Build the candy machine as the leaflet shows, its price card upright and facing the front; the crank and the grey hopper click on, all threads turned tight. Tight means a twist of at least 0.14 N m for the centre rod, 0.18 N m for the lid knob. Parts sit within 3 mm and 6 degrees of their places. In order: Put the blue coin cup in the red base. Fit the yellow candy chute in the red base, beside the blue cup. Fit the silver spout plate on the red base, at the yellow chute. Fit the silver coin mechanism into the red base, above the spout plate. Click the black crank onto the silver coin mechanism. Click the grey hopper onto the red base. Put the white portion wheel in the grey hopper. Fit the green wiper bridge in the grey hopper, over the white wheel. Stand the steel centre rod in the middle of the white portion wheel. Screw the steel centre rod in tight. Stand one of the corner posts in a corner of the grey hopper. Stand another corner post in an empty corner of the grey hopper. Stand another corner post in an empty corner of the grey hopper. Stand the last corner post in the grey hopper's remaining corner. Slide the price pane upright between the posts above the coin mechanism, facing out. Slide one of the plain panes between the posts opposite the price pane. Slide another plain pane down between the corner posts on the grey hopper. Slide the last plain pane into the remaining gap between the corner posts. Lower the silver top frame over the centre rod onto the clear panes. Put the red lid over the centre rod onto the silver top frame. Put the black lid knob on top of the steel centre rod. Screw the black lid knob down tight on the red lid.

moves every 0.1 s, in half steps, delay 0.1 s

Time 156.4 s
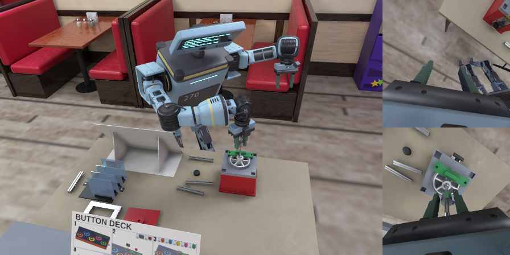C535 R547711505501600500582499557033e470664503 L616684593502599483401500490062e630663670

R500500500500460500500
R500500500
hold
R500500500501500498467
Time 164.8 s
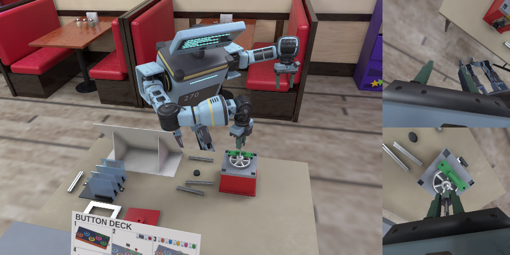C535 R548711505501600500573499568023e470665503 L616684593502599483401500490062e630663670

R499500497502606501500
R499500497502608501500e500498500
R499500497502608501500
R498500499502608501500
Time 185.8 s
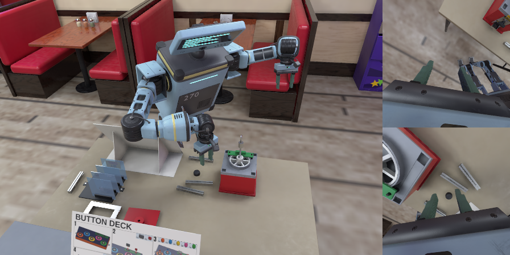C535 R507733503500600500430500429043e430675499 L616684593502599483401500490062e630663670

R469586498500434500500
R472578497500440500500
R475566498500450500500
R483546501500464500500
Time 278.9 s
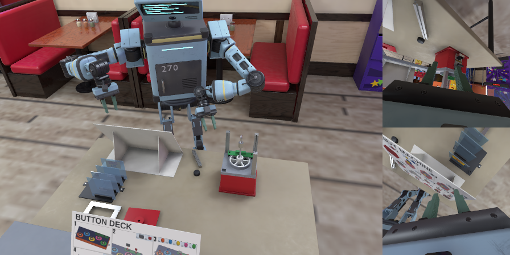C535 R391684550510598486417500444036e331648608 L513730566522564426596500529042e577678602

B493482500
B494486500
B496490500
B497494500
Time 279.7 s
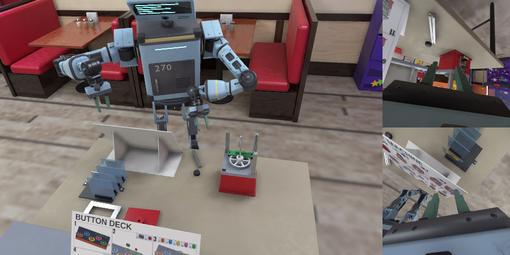C535 R384684551510599486417500444036e323648610 L507730568522564426596500529042e570678604

hold
L494510500
L488524498
L478542497
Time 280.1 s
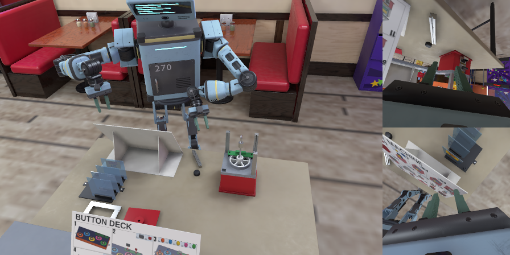C535 R384684551510599486417500444036e323648610 L505732568522564426596500529042e568680604

L468556495
L458572494
L452582492
L456576493
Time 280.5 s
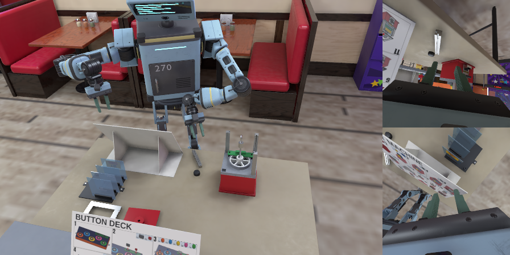C535 R384684551509599486417500444036e323648610 L498745567522564427596500529042e561686603

L463564496
L473546497
L484530499
L492516499
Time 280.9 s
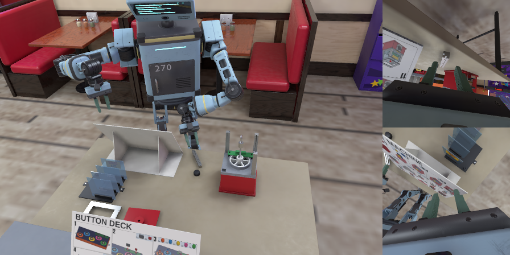C535 R384684551510599486417500444036e323648610 L491757565522564426596500529042e551694604

hold
hold
hold
L503504492
L503510484
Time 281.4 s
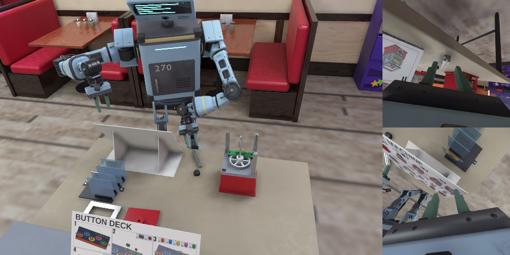C535 R384684551510599486417500444036e323648610 L490758565522564427596500529042e550695605

L506520475502500501500
L507526468501502503500e498494493
L508526469
L507522473
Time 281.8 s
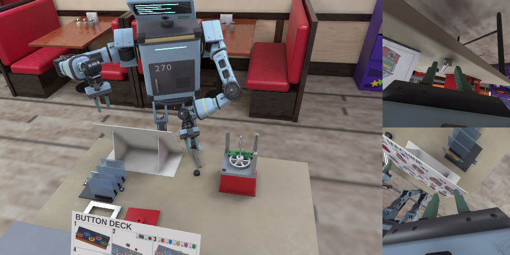C535 R384684551510599486417500444036e323648610 L492763560521565427596501528042e550694604

L506516481
L504510489
L503510491500500500460
L503510491500500500460
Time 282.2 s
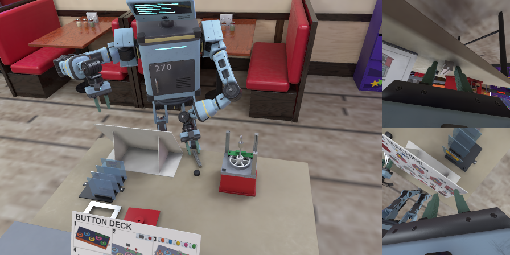C535 R384684552510598485417500444036e323648610 L492765557521565427596501528042e549694604

L503510491499500502461
hold
hold
hold
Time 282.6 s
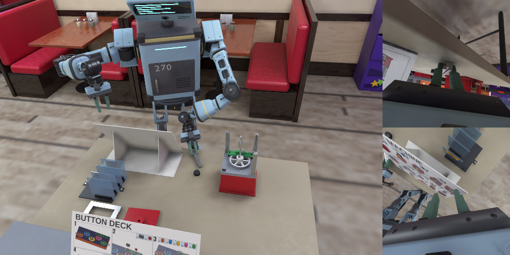C535 R384684552510599486417500444036e323648610 L492765556521564426596501529018e549694603

L504508495
L504502495
L504494495
L503480497
L501468498
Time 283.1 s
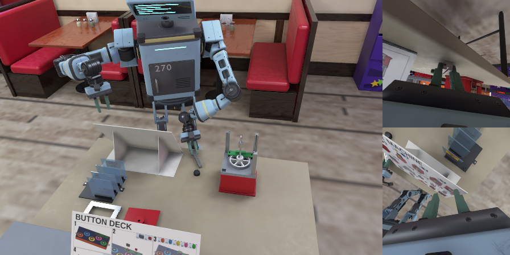C535 R384684551510599486417500444036e323648610 L493765556521565427596501528018e550694603

L499470502
L499480502
L500490500
L501496498
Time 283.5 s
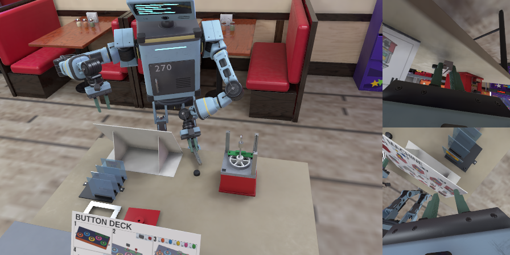C535 R384684551510598486417500444036e323648610 L493759556521565427596501528018e551691602

hold
hold
L500488500501496504500
L499472502499492510500
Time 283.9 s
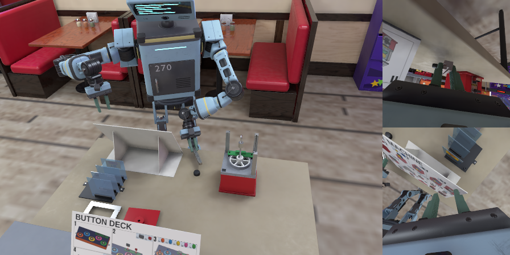C535 R384684551510599486417500444036e323648610 L493758556521565427596502529018e551691602

L499450502498486518500
L498432499497478527500
L498412499495472534500
L500400500493468538500e527480501
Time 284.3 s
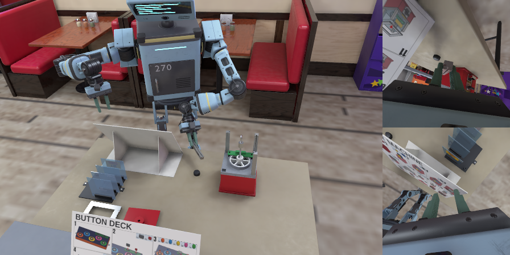C535 R384684551510598486417500444036e323648610 L493746556519567429590517541018e555689602

L500394500495466540500e522480497
L498394499497466541500
L499396497497466539500
L499398491495464539500
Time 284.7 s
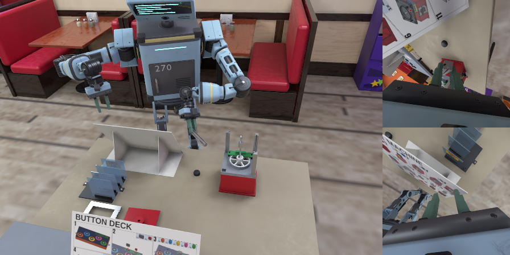C535 R384684551510599486417500444036e323648610 L493723556516571431568543560018e560686603

L502412475497462541500
L504430457497462541500
L509452436497462541500
L512470415497462539500
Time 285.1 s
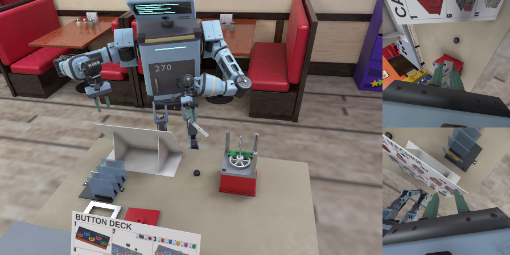C535 R384684551510598486417500444036e323648610 L493706549513574433533560573018e560685601

L514486403498462537500
L514496397498462537500
L515502395498462537500
L515502393498462537500
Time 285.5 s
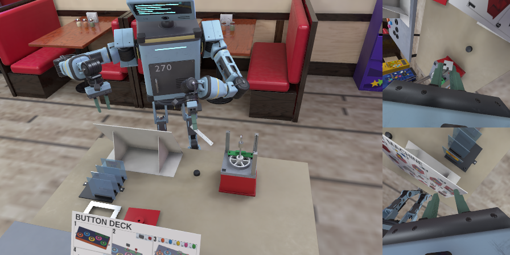C535 R384684551509599486417500444036e323648610 L496703528510577437492564576018e556685600

L515500393499462535500
L517500394500462536500e455480472
L516500396501462534500e451472469
L516498396499462534500e444466466
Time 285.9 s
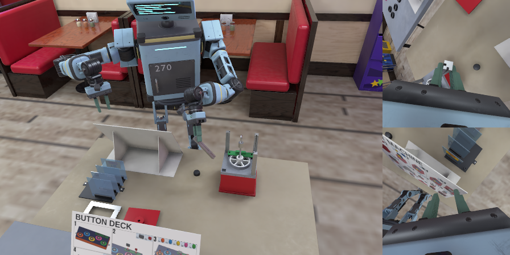C535 R384684551509598486417500444036e323648610 L500704506506580440454556569018e547683595

L525500407499460534500
L538498424501458534500
L556500454502456537500
L570500481503456535500
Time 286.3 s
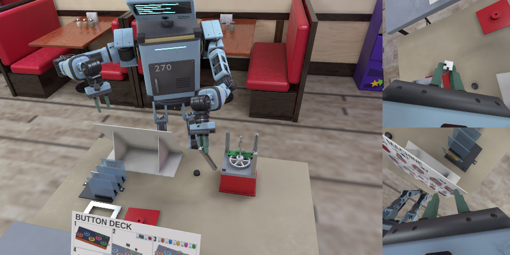C535 R384684551510599486417500444036e323648610 L508704487502582443419535548018e536675588

L575500504502462530500
L570500518502468524500
L554500521502476518500
L533498513501486511500
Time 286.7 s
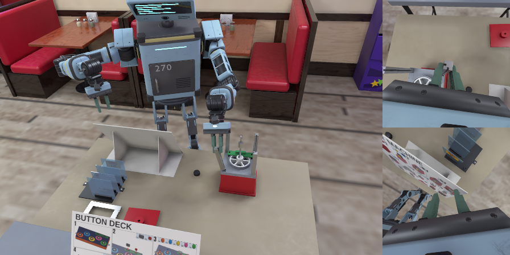C535 R384684551510599486417500444036e323648610 L522704489500584445405517526018e543678591

L515500507501494504500
hold
L500500500
hold
L500500500
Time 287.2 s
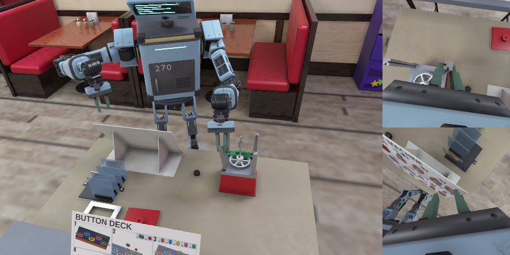C535 R384684551510599486417500444036e323648610 L524704490499584446404515524018e545679592

L498504499500498500500
L497510497
L497514497500498500500
L497516497
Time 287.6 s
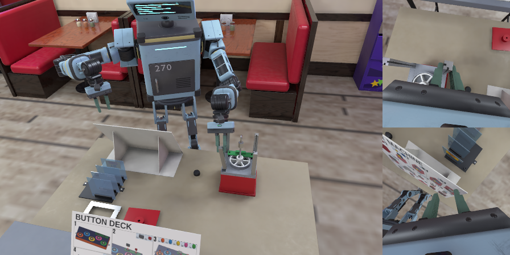C535 R384684551510599486417500444036e323648610 L524705490500584446404515523018e544679592

L499512497
L499508497
L497504497
L492502497
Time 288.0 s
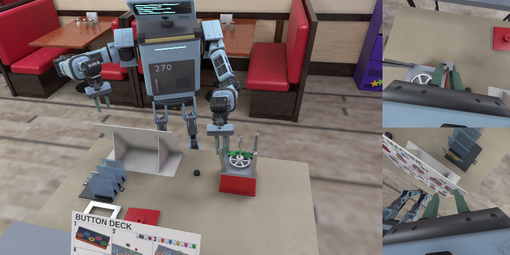C535 R384684551510599486417500444036e323648610 L524708489500584445404515522018e543680592

L493502496
L493502496
L497500497497500503500
L500498500493500508500
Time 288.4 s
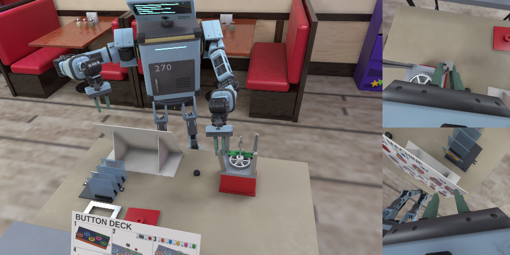C535 R384684551510599486417500444036e323648610 L523708489501584446404515522018e542679591

L505498504489500515500
L511500506487500519500
L512502508487500519500
L512504508488500517500
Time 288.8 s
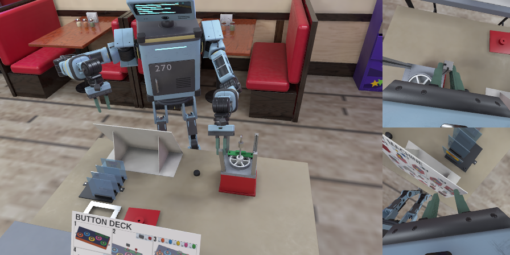C535 R384684551510598486417500444036e323648610 L524708490494581442403509521018e545683594

L510504508491500514500
L509504505495500509500
L505506504496500505500
L503508503
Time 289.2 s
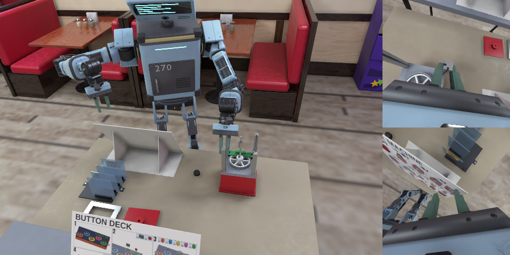C535 R384684551510599486417500444036e323648610 L527709491487577437402501521018e549688599

L503508503
L502506501
hold
hold
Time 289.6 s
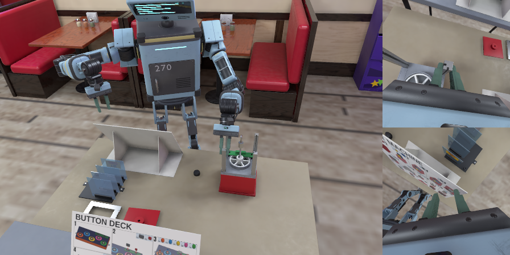C535 R384684551510598486417500444036e323648610 L527710492486576436402500521018e550689600

L500504500503500499518
hold
hold
hold
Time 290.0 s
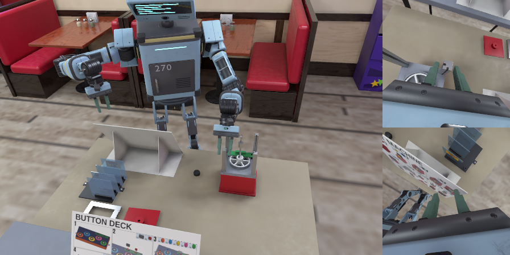C535 R384684551510599486417500444036e323648610 L527711492487576437402500521036e550689600

L502498501
L502492507
L504484514
L505472523
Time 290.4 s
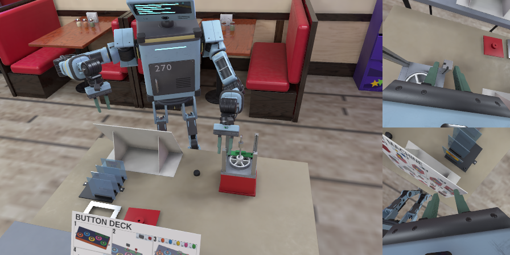C535 R384684551510599486417500444036e323648610 L528709493487576437402500521036e550689600

L507464530
L506468527
L504480518
L501490509
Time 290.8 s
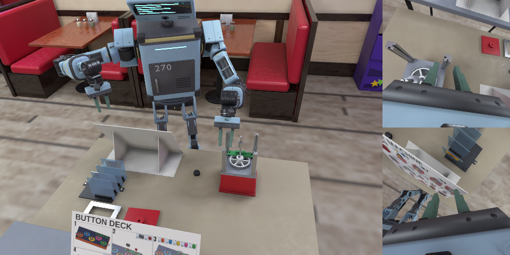C535 R384684551510598486417500444036e323648610 L529703498487576437402501521036e554690602

hold
hold
hold
R504500489500496500497 L505498510502500501500
R508502475501492503500 L511494523504500499500e520500509
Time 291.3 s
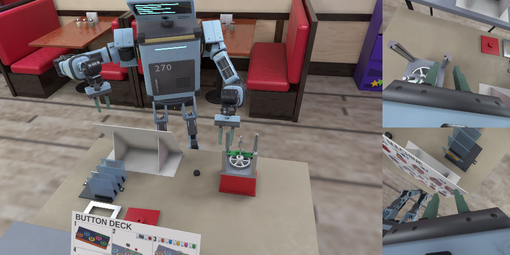C535 R384684551510599486417500444035e323648610 L529702499487576437402500521036e554690603

R512512460502484505497 L519490542507502498500e532500517
R516524446502478505494 L528488560511502498500
R519538439502472507500 L537484576514502496500
R521554433504468508497 L540482588516502495500
